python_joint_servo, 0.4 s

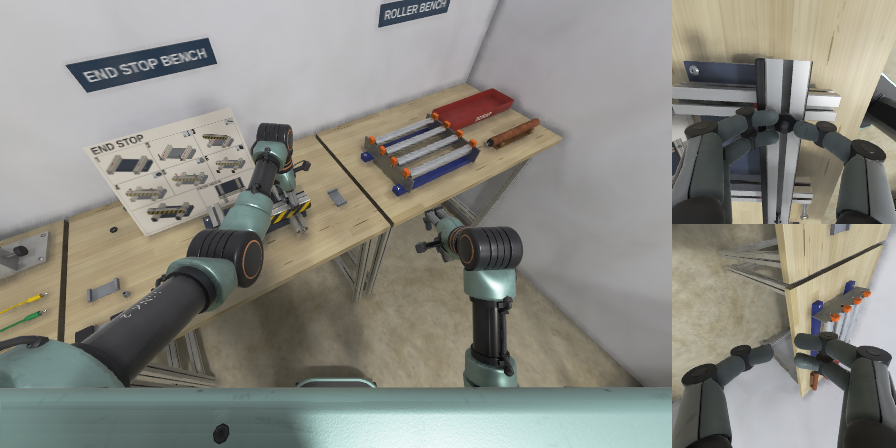R joints -7 3 135 1 -88 -16, 482 -248 1036, 64 -2 -77, 74 31 60, 20, tips 0 -19 130, 12 18 130, -12 18 131. L joints 49 -10 47 -7 -97 37, 646 144 961, 0 1 -100, -87 -50 0, 14, tips 0 18 129, 12 -14 131, -12 -12 131. Torso joints 820. Base. Head 0 54. Camera 127 -1 1572, 58 0 -81, 0 -100 0
right.servo_j([-0.118, 0.053, 2.348, 0.019, -1.535, -0.274])
right.gripper.move(0.020)
right.move_thumb(0.000, -0.019, 0.130)
right.move_index(0.012, 0.018, 0.130)
right.move_middle(-0.012, 0.018, 0.131)
left.servo_j([0.863, -0.170, 0.827, -0.117, -1.695, 0.639])
left.gripper.move(0.014)
left.move_thumb(0.000, 0.018, 0.129)
left.move_index(0.012, -0.014, 0.131)
left.move_middle(-0.012, -0.012, 0.131)
torso.move(0.820)
base.move(0.000, 0.000, 0.000)
head.move(-0.001, 0.948)

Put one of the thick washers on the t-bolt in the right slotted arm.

left.servo_j([0.862, -0.171, 0.829, -0.117, -1.694, 0.639])
left.gripper.move(0.010)
left.move_thumb(0.000, 0.017, 0.129)
left.move_index(0.012, -0.013, 0.130)
left.move_middle(-0.012, -0.011, 0.130)
head.move(-0.003, 0.947)
